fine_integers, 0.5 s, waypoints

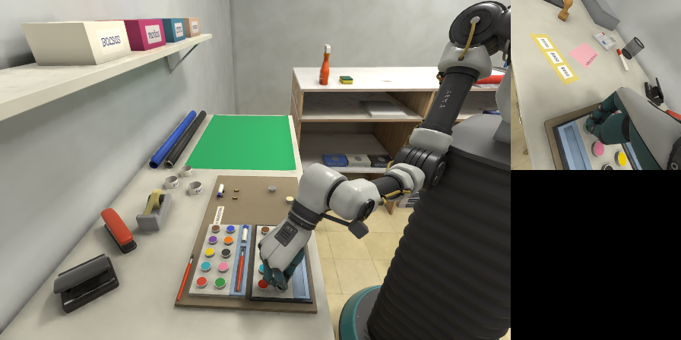R 579 -194 893, 0 0 -100, 100 0 0, 0, tips 14 43 124, 23 49 125, 6 49 124, -10 43 56, -22 42 51. Base. Camera 820 43 1374, -50 -69 -52, -80 60 -1
57870,-19410,89341,22202,22215,62,0,1443,4272,12364,2322,4856,12489,563,4906,12439,-1045,4289,5572,-2211,4222,5071,0,0,0

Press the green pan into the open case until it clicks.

57494,-19436,88005,22232,22241,15,0,1595,5482,11927,2169,4409,12305,562,4436,12225,-1067,4311,5558,-2167,4222,5056,-1,-5,2
